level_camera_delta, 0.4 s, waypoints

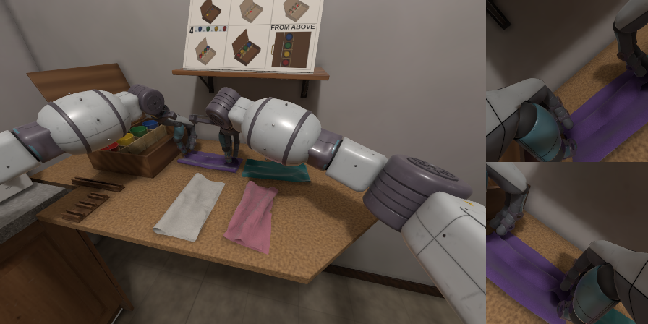R -49 371 650, 0 100 2, 18 -2 98, 19, tips 21 38 153, 30 77 154, 6 78 154. L -234 370 719, 0 100 2, -44 2 -90, 19, tips 22 -39 153, 29 -78 154, 6 -79 154. Base. Head 10 32. Camera 1327, 0 52 85, 100 0 0

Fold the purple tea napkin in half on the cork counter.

R500483496502503500501t500499500i500500500m500501500 L496482491502498500500t500502501i500500500m500500500 B500500500 E495500
